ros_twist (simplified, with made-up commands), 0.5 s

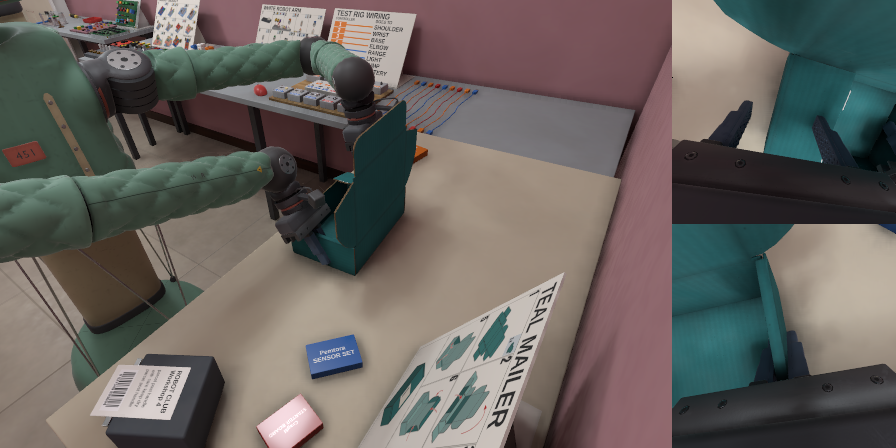R 730 298 25, 50 10 -86, 23 -97 2, 9. L 672 518 109, 21 6 -98, 27 -96 0, 75. Base. Camera 1189 -93 586, -57 53 -62, 71 70 -6

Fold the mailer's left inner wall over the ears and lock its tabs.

right_twist: {linear: {x: 0.000, y: 0.000, z: 0.000}, angular: {x: 0.00, y: 0.00, z: 0.00}}
right_gripper: {position: 0.000}
left_twist: {linear: {x: 0.007, y: 0.010, z: -0.111}, angular: {x: 0.11, y: -0.41, z: 0.00}}
left_gripper: {position: 0.054}
cmd_vel: {linear: {x: 0.000, y: 0.000}, angular: {z: 0.000}}
